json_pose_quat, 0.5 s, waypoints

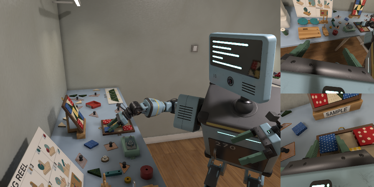R 190 -728 31, 60 -58 -56, -70 -72 -1, 56. L 391 18 249, 27 -80 -54, -94 -34 3, 110. Base. Camera 1061 41 637, -81 -50 -31, -53 85 0
{"right": {"position": [0.190, -0.728, 0.031], "rotation": [0.175, 0.817, -0.334, 0.437], "gripper": 0.056}, "left": {"position": [0.391, 0.018, 0.249], "rotation": [0.285, 0.723, -0.498, 0.385], "gripper": 0.110}, "base": [0.000, 0.000, 0.000]}

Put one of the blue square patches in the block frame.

{"right": {"position": [0.193, -0.729, 0.028], "gripper": 0.051}}
